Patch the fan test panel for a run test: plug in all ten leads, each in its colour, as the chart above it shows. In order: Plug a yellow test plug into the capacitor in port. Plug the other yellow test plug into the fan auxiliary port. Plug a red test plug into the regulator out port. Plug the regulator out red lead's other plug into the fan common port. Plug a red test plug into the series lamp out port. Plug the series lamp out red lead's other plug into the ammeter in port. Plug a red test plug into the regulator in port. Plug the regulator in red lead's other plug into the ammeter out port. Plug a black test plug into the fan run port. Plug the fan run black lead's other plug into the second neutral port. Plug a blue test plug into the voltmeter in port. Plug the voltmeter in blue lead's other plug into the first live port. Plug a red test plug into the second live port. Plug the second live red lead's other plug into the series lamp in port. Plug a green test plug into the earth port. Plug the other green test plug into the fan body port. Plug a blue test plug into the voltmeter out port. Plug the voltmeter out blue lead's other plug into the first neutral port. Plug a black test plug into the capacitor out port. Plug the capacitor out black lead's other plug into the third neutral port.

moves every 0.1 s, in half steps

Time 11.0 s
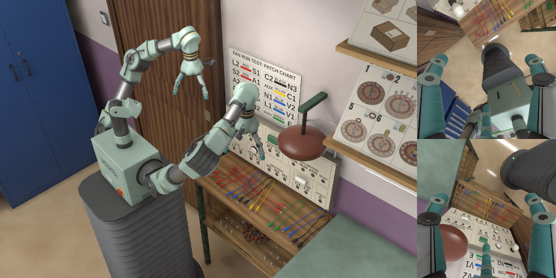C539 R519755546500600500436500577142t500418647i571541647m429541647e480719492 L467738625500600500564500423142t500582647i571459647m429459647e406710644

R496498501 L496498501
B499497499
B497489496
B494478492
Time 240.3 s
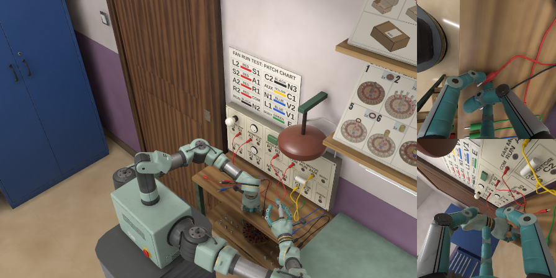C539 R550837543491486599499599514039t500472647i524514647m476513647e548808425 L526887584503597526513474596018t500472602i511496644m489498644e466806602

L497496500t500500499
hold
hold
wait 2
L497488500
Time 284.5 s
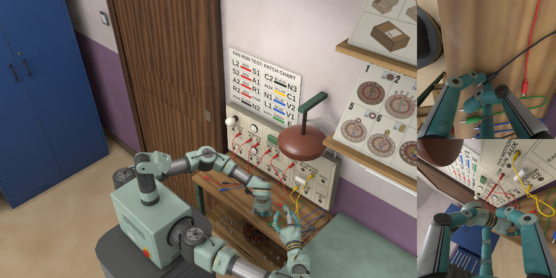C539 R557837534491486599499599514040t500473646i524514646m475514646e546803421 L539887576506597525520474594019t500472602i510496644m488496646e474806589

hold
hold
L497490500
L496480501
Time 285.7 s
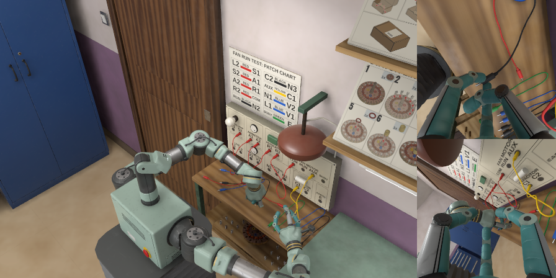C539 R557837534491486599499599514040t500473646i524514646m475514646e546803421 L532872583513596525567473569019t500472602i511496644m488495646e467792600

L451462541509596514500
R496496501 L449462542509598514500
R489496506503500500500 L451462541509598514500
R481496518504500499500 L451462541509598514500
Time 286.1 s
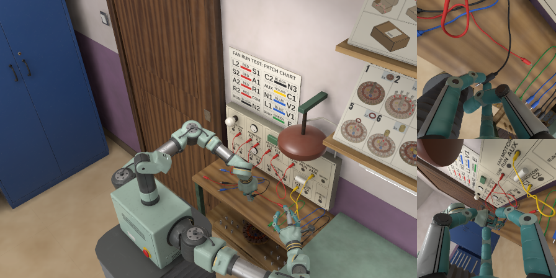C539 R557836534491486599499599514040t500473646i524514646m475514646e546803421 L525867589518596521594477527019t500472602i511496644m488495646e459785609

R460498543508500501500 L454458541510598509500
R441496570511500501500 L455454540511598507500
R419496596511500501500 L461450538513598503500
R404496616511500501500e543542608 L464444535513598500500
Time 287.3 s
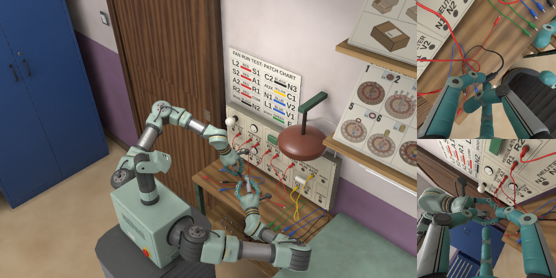C539 R518836582490482598498598518040t500473646i524514646m475514646e557818467 L511844604537593497530485406019t500472602i511496644m488494646e426769627

R438518604487500497500 L479454525511572494500
R459526589 L484466518507554496500
R477526569
R488524549 L494486502502518499500
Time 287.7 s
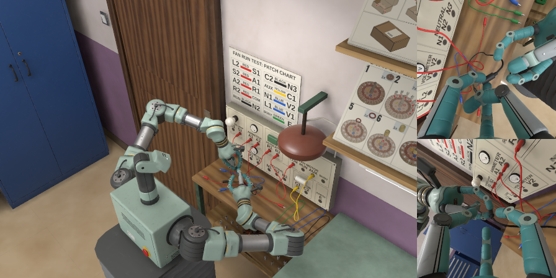C539 R511840596490486599499599514040t500473646i524514646m475514646e555821483 L509839607537592490502489401019t500472602i511496644m488494646e420768629

R495514528 L497494500502508499500
hold
hold
R497498500
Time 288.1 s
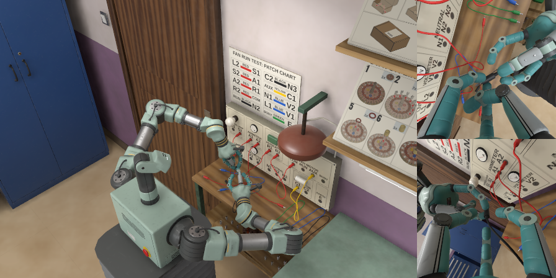C539 R511842598490486599499599514040t500473646i524514646m475514646e554823487 L509839607538592490500489401019t500472602i511496644m488494646e420768629

hold
hold
hold
hold
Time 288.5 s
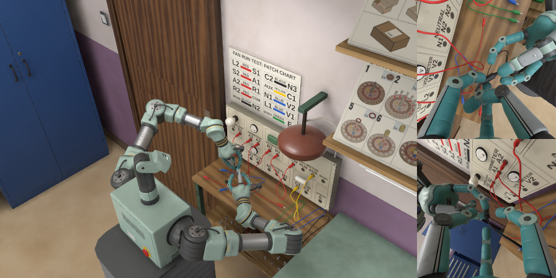C539 R511842598490486599499599514040t500473646i524514646m475514646e553823487 L509839607538592490500489401019t500472602i511496644m488494646e420768629

R500498497 L499496496
L501496494
hold
R499498496
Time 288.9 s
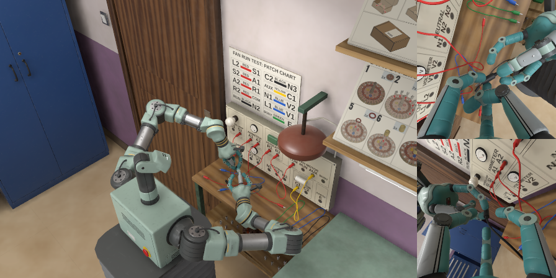C539 R511842598490486599499599514040t500473646i524514646m475514646e554823487 L509839607538592490500489401019t500472602i511496644m488494646e420768629

hold
hold
hold
hold
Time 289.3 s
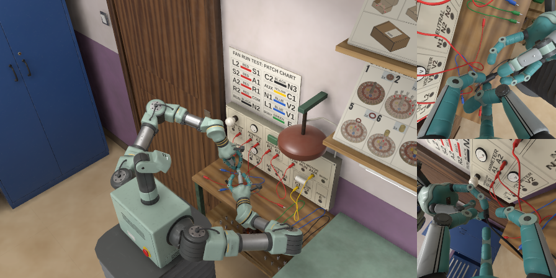C539 R511842598490486599499599514040t500473646i524514646m475514646e554823487 L509838607538592490500489401019t500472602i511496644m488494646e420768629

hold
hold
hold
hold
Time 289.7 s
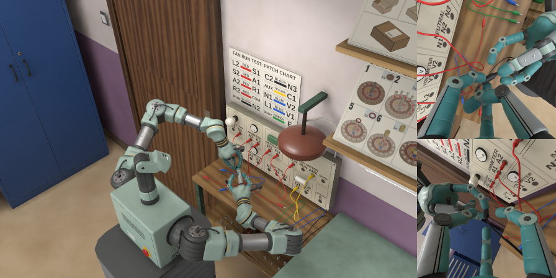C539 R511842598490486599499599514040t500473646i524514646m475514646e554823487 L509838607538592490500489401019t500472602i511496644m488494646e420768629

hold
hold
hold
hold
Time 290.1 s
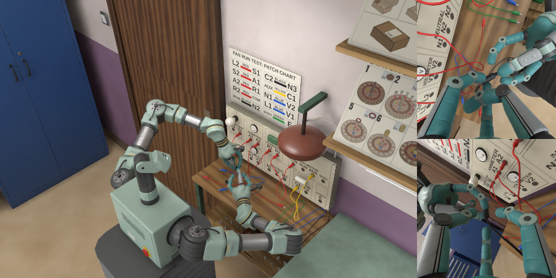C539 R511842598490486599499599514040t500473646i524514646m475514646e554823487 L509838607538592490500489401019t500472602i511496644m488494646e420768629

hold
hold
R497496503500502500500t500503500i496498500m504498500
R496496508503504500500
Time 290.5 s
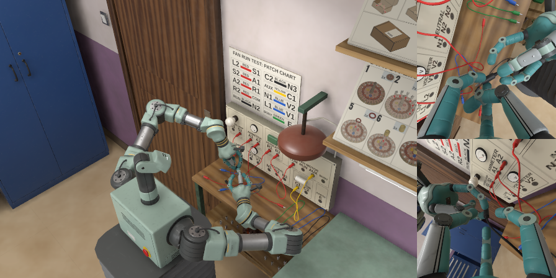C539 R511842598491486599499599514036t500474646i523513646m477513646e554823487 L509838607538592490500489401019t500472602i511496644m488494646e420768629

R494496515504508502500t500503500i496498500m504498500
R492498522506510501500t500503500i496498500m504498500
R492498522506510501500t500503500i496498500m504498500
R491496518506508501500t500503501i496498500m504498500
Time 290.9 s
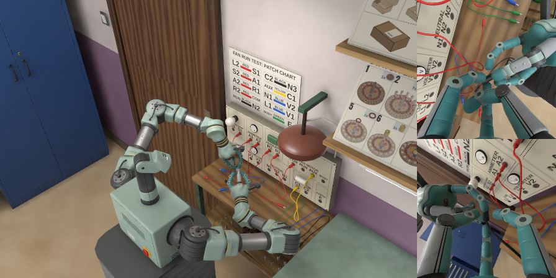C539 R510842601495484599499599516026t500478646i518510646m482511646e552825490 L509838607538592490500489401019t500472602i511496644m488494646e420768629

Rt500503501i496498500m504498500
Rt500504500i496498500m504498500
Rt500505500i496498500m504498500
Rt500505500i496498500m504497500
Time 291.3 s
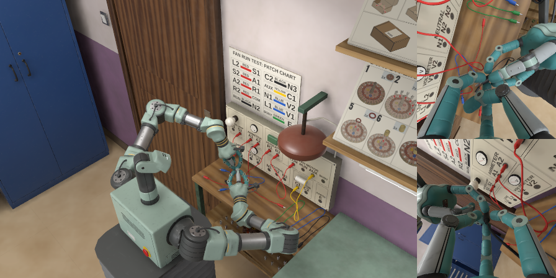C539 R510841602497482598499598518016t500483647i514508647m486508647e551827491 L509838607538592490500489401019t500472602i511496644m488494646e420768629

Rt500505500i496498500m504497500
Rt500505500i496497500m504497500
Rt500505500i496497500m504498500
Rt500501499i498499499m502499499
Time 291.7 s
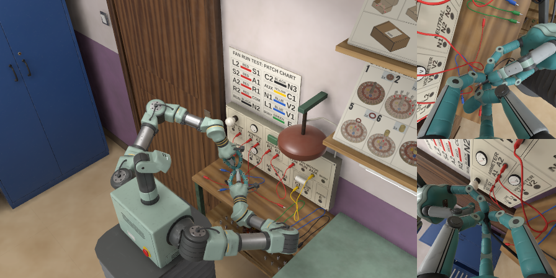C539 R510842602497482598499598518009t500487647i511506648m489506647e551827491 L509838607538592490500489401019t500472602i511496644m488494646e420768629

Rt500509495i488493492m512493492
Rt500517490i478487484m522487484
Rt500522486i472484478m527484478
R499498498i473485479
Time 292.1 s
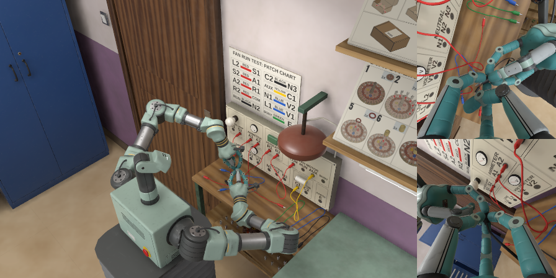C539 R510841602497482598499598518006t500489646i509506646m491505646e551827491 L509838607538592490500489401019t500472602i510496644m488494646e420768629

Rm526485479
hold
hold
hold
Lt500500498i508496500m494497500
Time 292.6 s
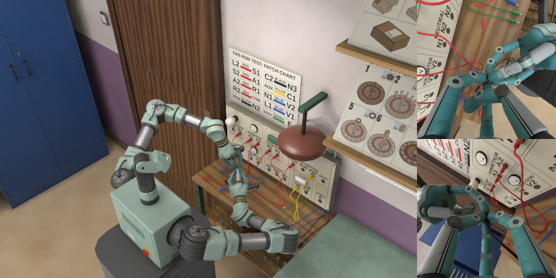C539 R510842602497482598499598518006t500489645i509506646m491505646e551827491 L509839607538592490500489401019t500472602i511496644m488494646e420768629

Li508495499m492495499
Li508495499m492495499
R499496498 Li506496500m495497500
Lt500500501i501498502m500500501
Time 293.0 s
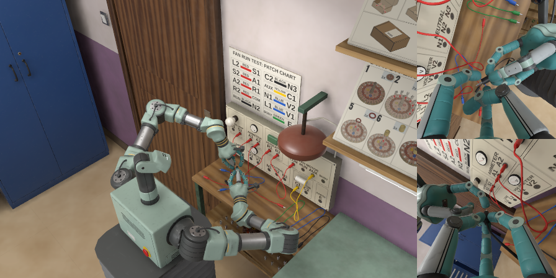C539 R510842602497482598499598518006t500489645i509506646m491505646e551827491 L509838607538592490500489401032t500472600i519491643m480490646e420768629

Lt500500502i499499503m503501501
Li497500503
hold
hold
hold
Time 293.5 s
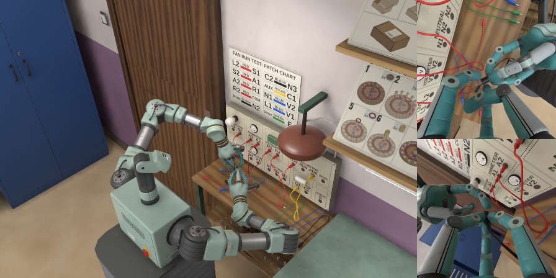C539 R510842602497482598499598518006t500489645i509506646m491505646e551827491 L509838607538592490500489401029t500472602i517490647m483491646e420768629

L497486505
L497476515
R502490490503500500500 L496462524501496502500
R509478480504500499500 L495456528500492503500
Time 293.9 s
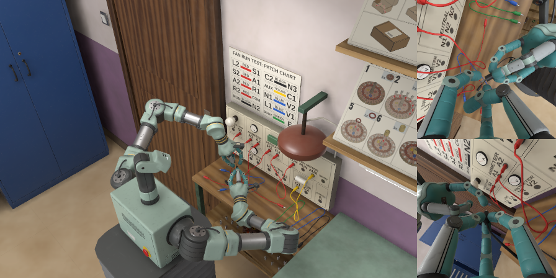C539 R510841602497482598499598518006t500489645i509506646m491505646e551827491 L509835609538592490501489401029t500472602i517490647m483491646e419767629

R524458460507502499500 L491462520499486506500
R537440441510502500500e524466441 L489472512501480507500
R547424425510502500500 L487484503500476510500
R552414415511502501500 L486492499500474510500
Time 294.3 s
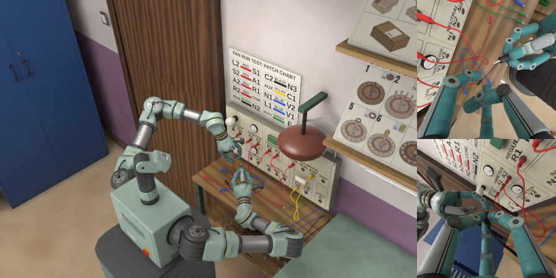C539 R516833594498478597500598522006t500489645i509506646m491505646e554823484 L508832612535594494511489401029t500472602i517490647m483491646e418764628

R557408412513502500500 L485496494500472510500
R557406409513504500500 L485498494500472510500
R557406409513504500500e515444389 L484498493500472510500
R557406409512502498500t500520488i474484479 L485500494500472510500
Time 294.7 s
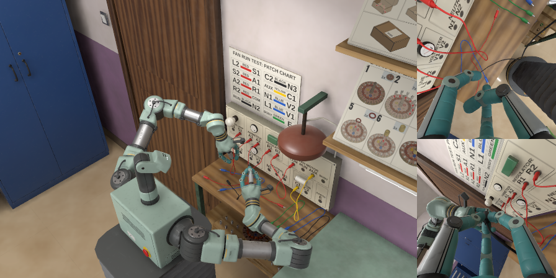C539 R525820581499472596500596528006t500489645i509506646m491505646e557816468 L505832611530595498525490404029t500472602i517490647m483491646e420761627

R557404409510502500500 L485498494500472510500
R557406409510502500500 L485498494500472510500
R557404409 L485498494500472510500
R557406409507504499500 L485500494500472510500
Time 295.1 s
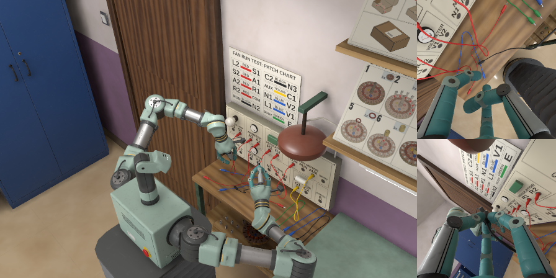C539 R534806567500468595500595532006t500489645i509506646m491505646e557807450 L504832610525597502539492408029t500472602i517490647m483491646e421759625

R557404409 L485500494499472511500
R555406410503504500500e464452384 L483500496499472511500
R550414417e461456397 L483498496499472511500
R545426432498504501500 L483498496498472510500
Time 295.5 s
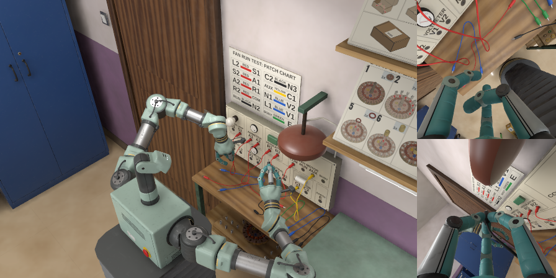C539 R543793554502467594501594533006t500489645i509506646m491505646e552800432 L501832610519598505552494415029t500472602i517490647m483491646e423757623

R538460458494512502500 L483500496498474510500
R534498490488522505500 L483500496495474509500
R533542524484538508500e519488539 L485500497495474509500e512500495
R537576550479550512500e537492586 L485500497494474508500e512496493
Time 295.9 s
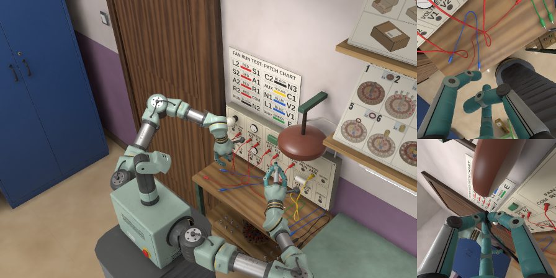C539 R549792552514471595501596529006t500489645i509506646m491505646e550797427 L499832609513599505564495423029t500472602i517490647m483491646e424756622

R543604571475562513500 L486500499494474508500
R548626583467572514500 L485500497495474509500
R550638588465576514500 L483498496495472509500
R551642590463578512500 L483498496496472508500
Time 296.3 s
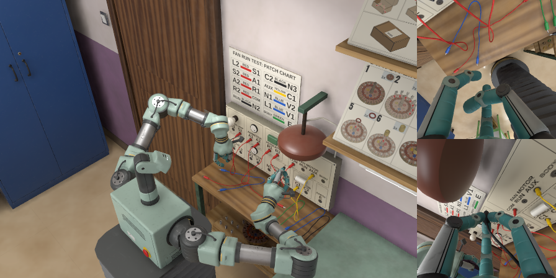C539 R558810564547486587502599515006t500489645i509506646m491505646e557799448 L497833609508600504574497433029t500472602i517490647m483491646e426755621

R552632587469570510500e514572696 L483498496496472508500
R553618583475556508500e499570667 L483500496495472509500
R555596576483540504500 L483500496494474508500
R557578569490524503500 L485500497494474508500
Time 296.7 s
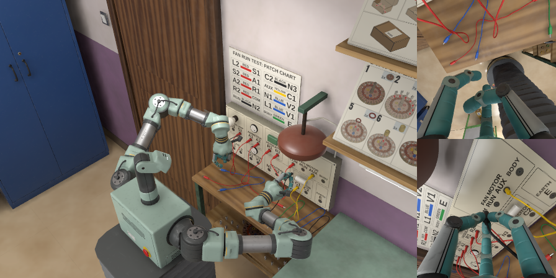C539 R567828576570499572500600501005t500489645i509506646m491505646e558809473 L495833608503600502583498444029t500472602i517490647m483491646e426755621

R552558556 L486498496495478507500
R542540541 L489498496497482505500
R526524525 L492498496498488504500
hold
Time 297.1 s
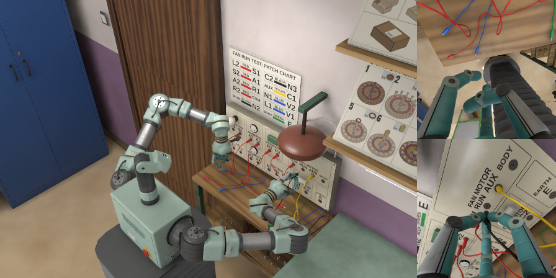C539 R573835583572500569499600500005t500489645i509506646m491505646e557812481 L494833608500600500588500452029t500472602i517490647m483491646e426755621

hold
hold
hold
hold
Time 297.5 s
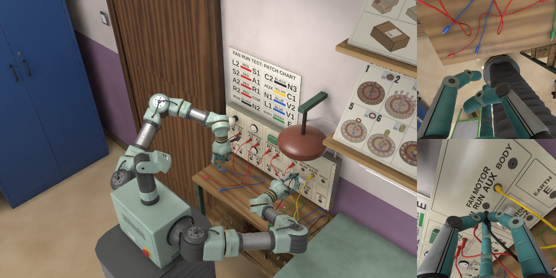C539 R574835583572501569499600500005t500489645i509506646m491505646e557812481 L494833608500600500588500453029t500472602i517490647m483491646e426755621

hold
hold
hold
hold
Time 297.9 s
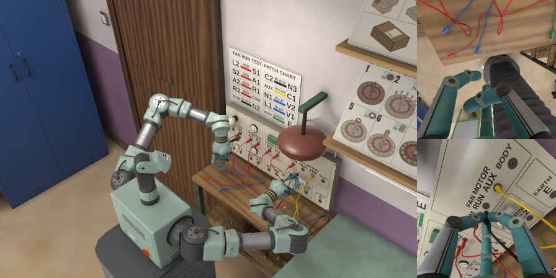C539 R574835583572501569499600500005t500489645i509506646m491505646e557812481 L494833608500600500588500452029t500472602i517490647m483491646e427755621

hold
hold
hold
hold
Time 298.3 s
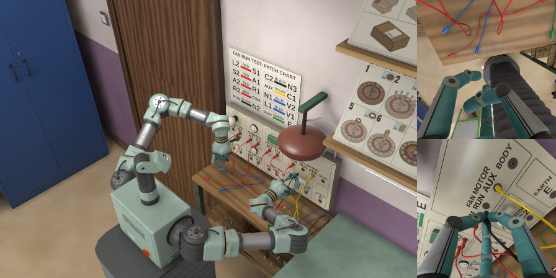C539 R574835583572501569499600500005t500489645i509506646m491505646e557812481 L494833608500600500588500452029t500472602i517490647m483491646e427755621

hold
hold
hold
hold
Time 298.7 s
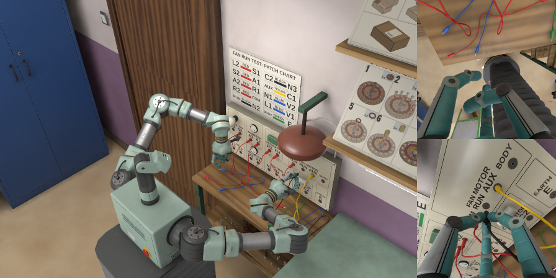C539 R574835583572501569499600500005t500489645i509506646m491505646e557812481 L494833608500600500588500452029t500472602i517490647m483491646e427755621

hold
hold
hold
hold
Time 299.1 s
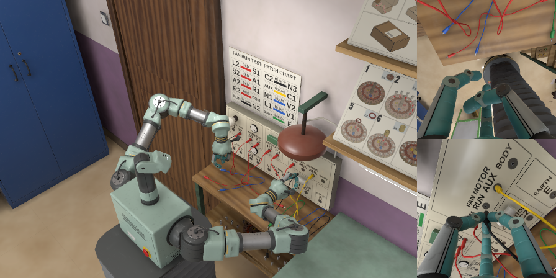C539 R574835583572501569499600500005t500489645i509506646m491505646e557812481 L494833608500600500588500452029t500472602i517490647m483491646e427755621

hold
hold
hold
hold
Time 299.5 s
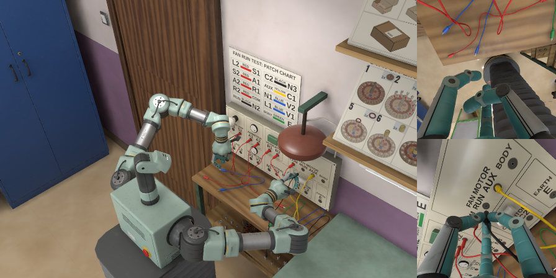C539 R574835583572501569499600500005t500489645i509506646m491505646e557812481 L494833608500600500588500452029t500472602i517490647m483491646e427755621

hold
hold
hold
hold
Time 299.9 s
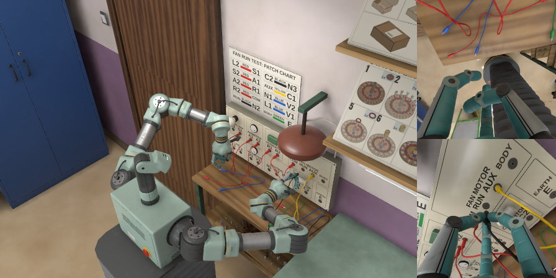C539 R574835583572501569499600500005t500489645i509506646m491505646e557812481 L494833608500600500588500452029t500472602i517490647m483491646e427755621

hold
hold
hold
hold
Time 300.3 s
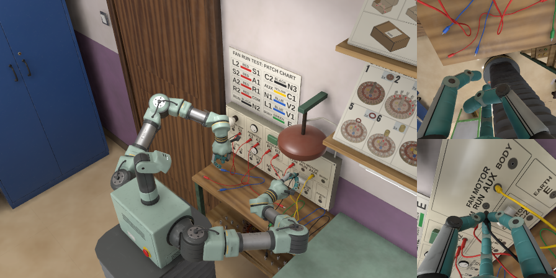C539 R574835583572501569499600500005t500489645i509506646m491505646e557812481 L494833608500600500588500452029t500472602i517490647m483491646e427755621

hold
hold
hold
hold
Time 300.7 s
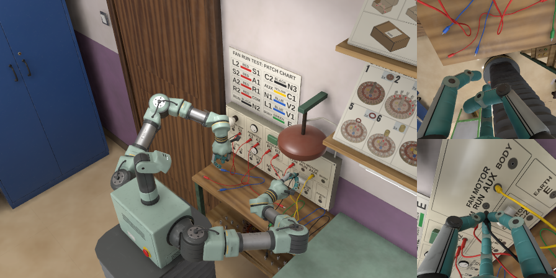C539 R574835583572501569499600500005t500489645i509506646m491505646e557812481 L494833608500600500588500452029t500472602i517490647m483491646e427755621

hold
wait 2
R490492491 L496498501
R478484479 L494498502501502502500
R458472462 L491498508503504503500
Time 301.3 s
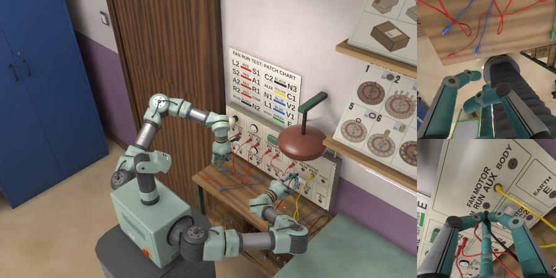C539 R573835582572501569499600500005t500489645i509506646m491505646e557812481 L494833608500600500588500452029t500472602i517490647m483491646e426755621

R440460446e504494473 L486496511504504505500
R422452437502498499500 L482496515504506505500
R409448438505496496500 L480496517504506505500
R394448463509488492500 L478498518505508506500
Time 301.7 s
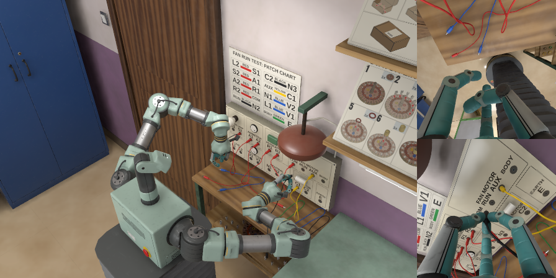C539 R563829574572500570500600500005t500489645i509506646m491505646e558812476 L492833610498600502586503450029t500472602i517490647m483491646e426754621

R382450496514478489500 L477498519505506506500
R370448535520466486500i473484478e492506553 L478498521505506506500
R362448565521458485500 L478498521505506506500
R367444587518452485500 L480498519504508507500
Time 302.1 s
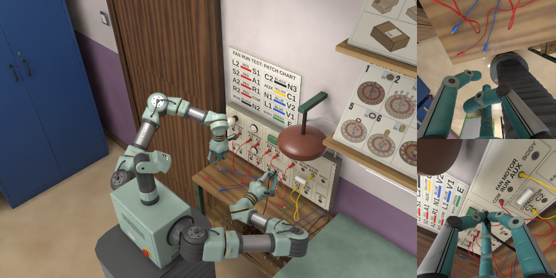C539 R545822576561490578505600509005t500489645i509506646m491505646e557814481 L489833613495600505585507447029t500472602i517490647m483491646e425753621

R381436598515450487500 L478498521504508507500
R418422602512452490500e498414564 L480498519505508506500
R454410598508454494500 L480498519505506506500
R484402581505462496500 L478496518505506506500
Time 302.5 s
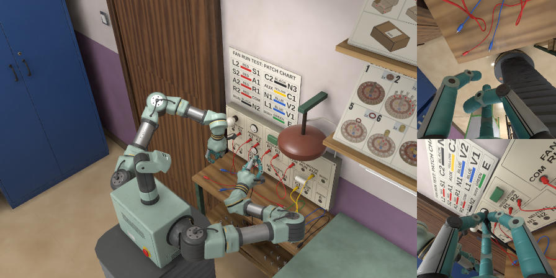C539 R530811591540481590507598518005t500489645i509506646m491505646e556806492 L486833616491599507582511444029t500472602i517490647m483491646e424752620

R500402562503472497500 L478498518506506508500
R504408536503482497500 L478498518506508508500
R504414517 L480498517506508508500
R501418504506496498500 L480498517505508506500
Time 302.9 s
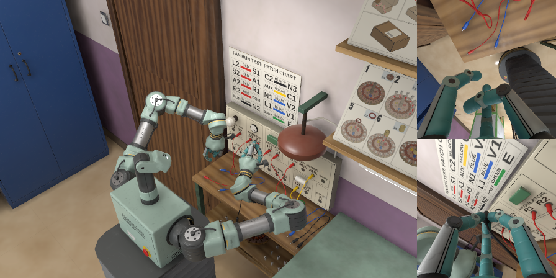C539 R530798599528479594506598520005t500489645i509506646m491505646e556792492 L483833619488599510580516442029t500472602i517490647m483491646e423751620

R500422500506498498500e495448497 L478496518505506506500
R499422498507500496500e496454495 L478498518505506506500
R497422500507500496500e495454497 L480496519505506506500e498506504
R497422500509500498500e495458497 L480498519505508506500e498510507
